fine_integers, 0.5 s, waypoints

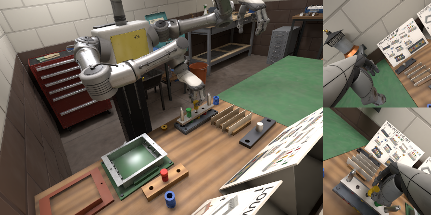R 567 55 113, 0 0 -100, 100 9 0, 15, tips 16 33 134, 26 64 135, 6 64 135, -11 47 60. L 615 335 363, 0 0 -100, -100 0 0, 66, tips 12 -10 134, 25 -92 136, 6 -92 136, -11 -44 71. Base. Camera 1066 -433 534, -73 44 -53, 58 80 -13
56665,5516,11347,-21144,-23223,6,1475,1577,3336,13365,2562,6421,13507,606,6443,13525,-1065,4664,6030,61498,33512,36298,22198,-22201,-11,6562,1190,-993,13415,2540,-9185,13550,641,-9165,13572,-1070,-4369,7118,0,0,0

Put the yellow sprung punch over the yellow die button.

56581,5681,10161,-21219,-23305,-52,5,1478,6041,12361,2327,5171,13019,559,5130,12905,-1064,4595,6064,61487,33526,36297,22210,-22209,-11,6562,1168,-970,13412,2514,-9169,13553,638,-9185,13575,-1071,-4389,7102,0,-3,-2
